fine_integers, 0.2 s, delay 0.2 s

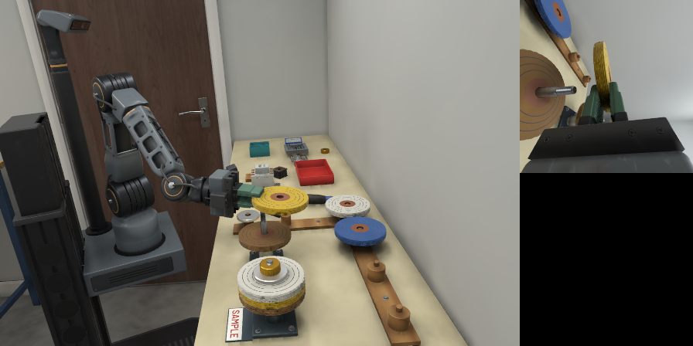R 319 -411 182, 78 -62 -7, 7 -3 100, 14. Base. Camera 55 -1161 535, 32 88 -35, 93 -37 -8
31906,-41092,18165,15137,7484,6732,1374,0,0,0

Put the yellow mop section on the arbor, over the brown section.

28751,-37920,15821,13938,8559,8549,843,18,0,4
